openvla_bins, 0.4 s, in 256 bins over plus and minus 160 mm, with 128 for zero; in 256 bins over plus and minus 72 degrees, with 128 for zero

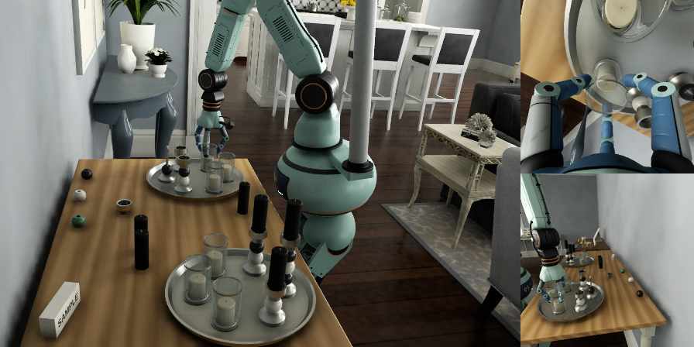R -181 -81 1612, -10 92 39, -92 7 -38, 52, tips 0 -34 146, 29 17 146, -30 17 146. Base. Camera 650, 9 -92 -39

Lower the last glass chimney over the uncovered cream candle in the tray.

126 94 109 127 126 131 111 128 119 130 139 135 131 118 134 131 128 128 128
